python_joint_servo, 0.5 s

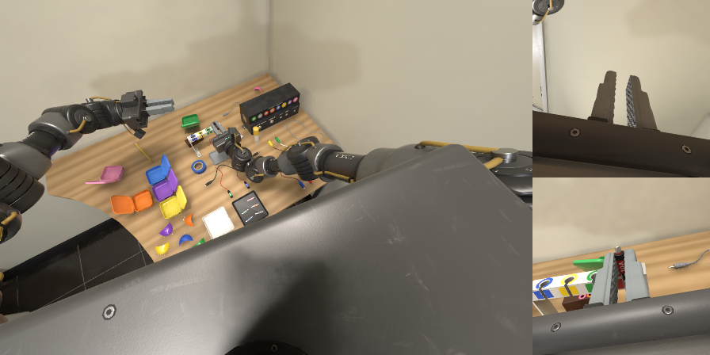R joints 44 2 -108 42 55 -25 -109, 700 -29 903, 97 24 0, 24 -97 0, 10. L joints 70 24 -88 47 -20 75 53, 640 82 1106, -18 -98 0, 98 -18 -1, 14. Torso joints 857. Base. Head -22 64. Camera 107 -23 1531, 40 -16 -90, -38 -93 0
right.servo_j([0.774, 0.032, -1.893, 0.724, 0.958, -0.442, -1.896])
right.gripper.move(0.010)
left.servo_j([1.226, 0.410, -1.534, 0.827, -0.346, 1.310, 0.921])
left.gripper.move(0.014)
torso.move(0.857)
base.move(0.000, 0.000, 0.000)
head.move(-0.385, 1.119)

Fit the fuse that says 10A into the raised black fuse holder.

right.servo_j([0.773, 0.031, -1.893, 0.723, 0.958, -0.442, -1.896])
right.gripper.move(0.025)
left.servo_j([1.226, 0.411, -1.533, 0.828, -0.346, 1.309, 0.921])
head.move(-0.384, 1.118)
